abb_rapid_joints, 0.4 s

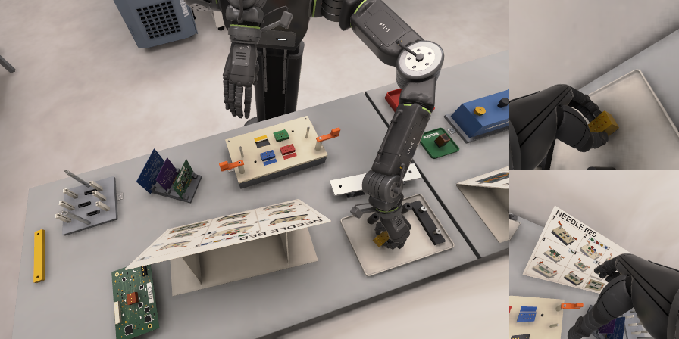R joints 141 11 -113 102 100 -67 86, 473 39 343, 0 0 -100, 100 0 0, 81, tips 13 -10 103, 18 89 104, 3 90 105, -11 90 102, -24 88 86. L joints 89 45 -119 63 62 -53 86, 642 440 28, 0 1 -100, -66 -75 0, 20, tips 13 -22 104, 20 -54 106, 5 -55 105, -8 -34 55, -18 -33 50. Torso joints 737. Base. Camera 875 169 794, -44 -16 -89, -22 97 -7
T_ROB_R: MoveAbsJ [141.4,11.2,-113.5,102.4,100.3,-67.3,86.3], vmax, fine, tool0;
T_ROB_R: g_MoveTo 80.6;
T_ROB_R: Set_thumb [12.5,-10.3,103.3];
T_ROB_R: Set_index [17.8,89.0,104.3];
T_ROB_R: Set_middle [3.3,89.6,105.3];
T_ROB_R: Set_ring [-10.6,89.9,102.2];
T_ROB_R: Set_little [-23.7,87.8,85.8];
T_ROB_L: MoveAbsJ [89.3,45.4,-119.4,62.9,61.6,-53.2,86.1], vmax, fine, tool0;
T_ROB_L: g_MoveTo 20.2;
T_ROB_L: Set_thumb [12.5,-21.7,104.5];
T_ROB_L: Set_index [20.1,-54.4,105.5];
T_ROB_L: Set_middle [5.5,-54.6,105.2];
T_ROB_L: Set_ring [-8.4,-34.0,54.8];
T_ROB_L: Set_little [-18.0,-32.8,49.6];
Set_torso [736.6];
Set_base [0.0,0.0,0.0];

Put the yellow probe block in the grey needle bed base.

T_ROB_L: MoveAbsJ [90.0,45.8,-119.2,63.5,61.7,-53.7,85.8], vmax, fine, tool0;
T_ROB_L: g_MoveTo 4.4;
T_ROB_L: Set_thumb [14.6,-38.6,98.9];
T_ROB_L: Set_index [18.9,-45.5,102.4];
T_ROB_L: Set_middle [5.0,-45.5,102.0];
T_ROB_L: Set_ring [-8.4,-34.0,51.6];
T_ROB_L: Set_little [-17.0,-32.8,46.8];
